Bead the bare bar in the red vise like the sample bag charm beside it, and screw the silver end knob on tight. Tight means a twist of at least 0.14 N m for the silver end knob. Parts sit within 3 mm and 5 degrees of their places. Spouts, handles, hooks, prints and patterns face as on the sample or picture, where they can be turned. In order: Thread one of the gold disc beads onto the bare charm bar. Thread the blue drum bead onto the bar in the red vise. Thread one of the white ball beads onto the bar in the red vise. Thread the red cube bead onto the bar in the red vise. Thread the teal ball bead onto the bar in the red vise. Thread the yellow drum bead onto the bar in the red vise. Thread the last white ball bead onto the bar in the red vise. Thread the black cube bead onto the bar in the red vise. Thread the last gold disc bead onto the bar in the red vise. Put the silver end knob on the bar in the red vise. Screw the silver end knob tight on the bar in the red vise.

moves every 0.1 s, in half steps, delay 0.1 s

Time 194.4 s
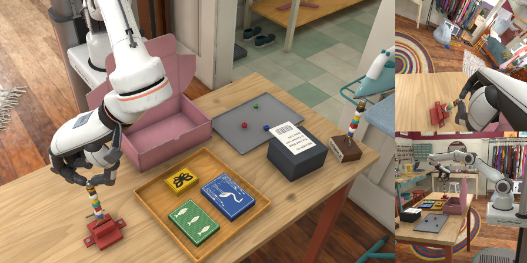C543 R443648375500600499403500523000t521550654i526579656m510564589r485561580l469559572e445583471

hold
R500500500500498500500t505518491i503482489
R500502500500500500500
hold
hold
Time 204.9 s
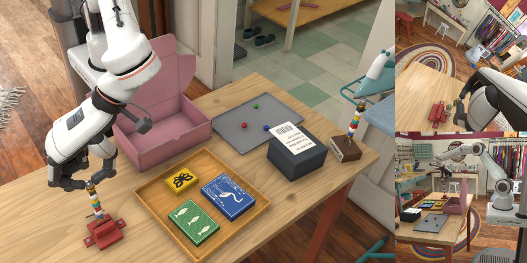C543 R442648375501600500407500464004t524547654i526580657m509564589r486561579l469559572e440563488

R499498503t501498499i500502499
R499488503t501491502i499512499m500499506r500500504l501498504
R498476507t500486502i498516500m500499508r500498505l500498505
R497458516t499488500i498515500m500499508r500497510l501497509
R497444529498500501500t499495499m500500509
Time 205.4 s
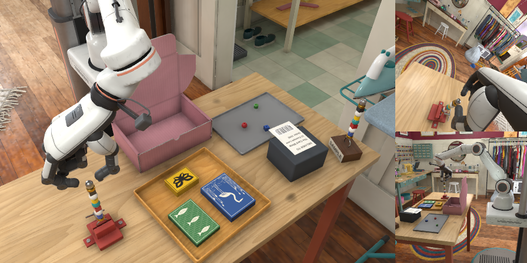C543 R442645375500600500407501464021t525536655i524594656m509563595r486559584l469557576e440563488

R496434548491500499500m500500508r500500505l500500504
R493434564485500495500m500500506r500500503l501500502
R490438575480500492500m500500503r500500503l501500503
R491448577480500492500l501500502
R493470560488500496500r500499502l500500502
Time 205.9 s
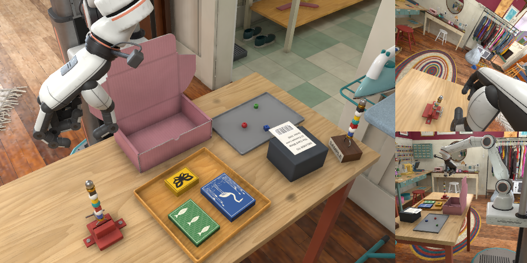C543 R440629390505599487407500464026t524533654i524599656m509562605r486558592l470556583e434550508

R496486537
R497498516502502499500
hold
hold
hold
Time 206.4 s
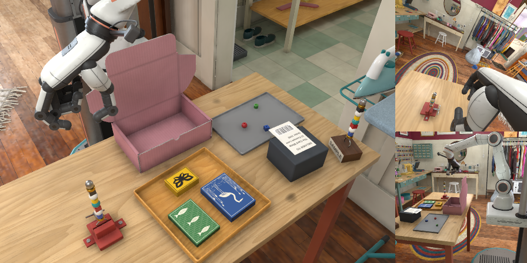C543 R439626396506598483407500464026t524533654i524599656m509562605r486557593l469556585e430546519

hold
hold
hold
hold
hold
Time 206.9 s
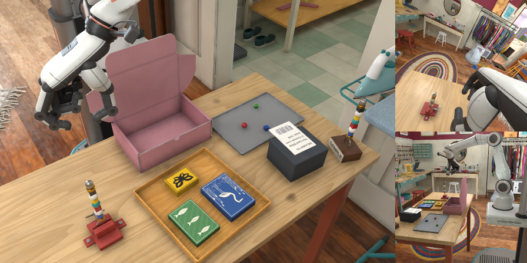C543 R439626396506598484407500464026t524533654i524599656m509562605r486557593l469556585e431546519

hold
hold
hold
hold
hold
